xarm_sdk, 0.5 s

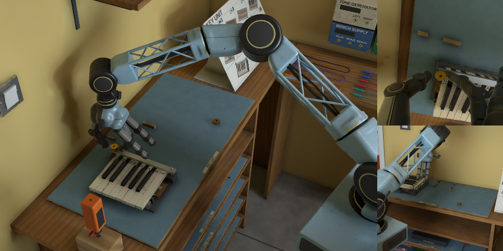R 833 287 85, 0 0 -100, -91 -42 0, 35, tips 0 -30 176, 30 124 157, 0 28 178, -30 123 159. Camera -124 1021 1223, 49 -57 -67, -76 -65 0
arm.set_servo_cartesian([833.1, 286.9, 85.4, 179.9, -0.1, -65.1])
arm.set_gripper_position(193)
arm.move_thumb(0.0, -30.2, 176.1)
arm.move_index(30.3, 124.3, 157.3)
arm.move_middle(0.0, 27.8, 177.9)
arm.move_ring(-30.3, 122.6, 158.9)

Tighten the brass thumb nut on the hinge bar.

arm.set_servo_cartesian([833.1, 287.0, 85.9, 179.9, -0.1, -68.1])
arm.set_gripper_position(105)
arm.move_thumb(0.0, -21.2, 176.1)
arm.move_index(30.3, 123.8, 157.4)
arm.move_middle(0.0, 19.8, 177.9)
arm.move_ring(-30.3, 125.1, 156.5)
